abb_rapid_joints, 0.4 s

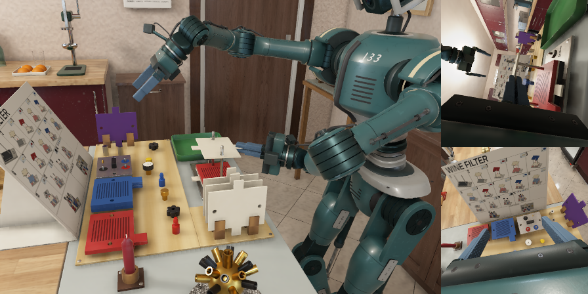R joints 95 20 -80 72 55 -74 -126, 690 -95 270, 71 0 -70, 0 -100 0, 110. L joints 76 18 -128 120 -40 -89 25, 420 -38 107, 87 -49 6, 7 0 -100, 3. Torso joints 464. Base. Camera 697 840 522, -22 -88 -41, -97 23 2
T_ROB_R: MoveAbsJ [94.8,19.7,-80.1,71.7,54.6,-74.2,-126.1], vmax, fine, tool0;
T_ROB_R: g_MoveTo 110.0;
T_ROB_L: MoveAbsJ [76.3,17.5,-127.8,120.1,-40.3,-88.5,24.8], vmax, fine, tool0;
T_ROB_L: g_MoveTo 2.7;
Set_torso [463.7];
Set_base [0.0,0.0,0.0];

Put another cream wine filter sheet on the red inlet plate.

T_ROB_R: MoveAbsJ [94.9,19.5,-80.1,71.5,54.7,-74.3,-126.2], vmax, fine, tool0;
T_ROB_L: MoveAbsJ [67.3,18.7,-126.2,112.5,-45.8,-83.5,26.8], vmax, fine, tool0;
T_ROB_L: g_MoveTo 0.1;
